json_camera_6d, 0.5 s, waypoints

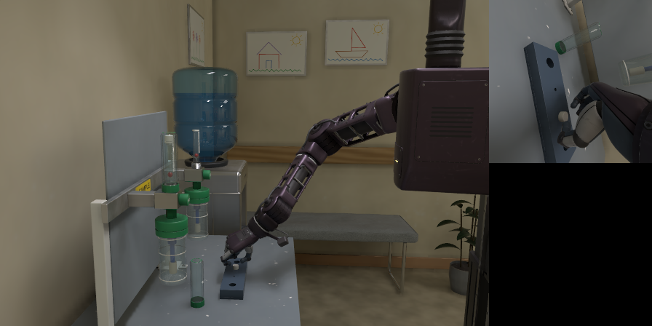R -27 286 1186, -18 83 53, -91 6 -42, 16, tips 14 19 90, 14 59 92, 6 37 62, -8 34 56, -18 33 50. Base. Camera 519, 0 -99 -16
{"arm": {"position": [-0.027, 0.286, 1.186], "rotation": [0.378, 0.556, -0.740, -0.907, 0.064, -0.415], "gripper": 0.016, "thumb": [0.014, 0.019, 0.090], "index": [0.014, 0.059, 0.092], "middle": [0.006, 0.037, 0.062], "ring": [-0.008, 0.034, 0.056], "little": [-0.018, 0.033, 0.050]}, "base": [0.000, 0.000, 0.000]}

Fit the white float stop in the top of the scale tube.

{"arm": {"position": [-0.029, 0.299, 1.195], "rotation": [0.378, 0.556, -0.741, -0.907, 0.063, -0.415], "gripper": 0.006, "thumb": [0.014, 0.025, 0.091], "index": [0.015, 0.049, 0.092], "middle": [0.006, 0.037, 0.061], "ring": [-0.009, 0.034, 0.055], "little": [-0.018, 0.032, 0.048]}, "base": [0.000, 0.000, -0.001]}
